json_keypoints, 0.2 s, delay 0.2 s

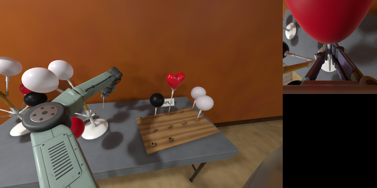R 912 -97 251, 51 33 -79, -3 -91 -40, 8. Base. Camera 234 -44 639, 74 -42 -52, -50 -87 0
{"arm": {"points": [850.5, -136.7, 345.7, 912.3, -84.0, 256.3, 911.4, -109.6, 245.0]}, "base": [0.0, 0.0, 0.000]}

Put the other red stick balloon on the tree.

{"arm": {"points": [925.0, -89.0, 331.5, 980.4, -26.1, 245.0, 981.4, -43.8, 235.1]}, "base": [-0.1, -0.1, 0.000]}
